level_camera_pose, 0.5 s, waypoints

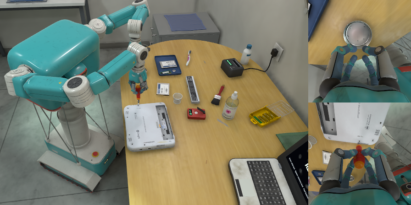R -54 786 896, -1 100 1, -88 -2 47, 17, tips 0 -16 122, 14 0 122, 0 14 122, -16 0 122. L -82 834 1214, 0 100 0, 15 0 -99, 22, tips 0 18 123, 18 0 123, 0 -17 123, -18 0 123. Base. Camera 1674, 2 69 72, 100 -3 0
R486697474499600501412498547017t500500500i500500500m500500500r500500500 L479709553500600500515500401022t500500500i500500500m500500500r500500500 B500500500

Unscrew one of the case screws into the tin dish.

R487697474499600502503498600002t501530477i460506463m504460462r539508467 L480709553500600500515500401022t500499500
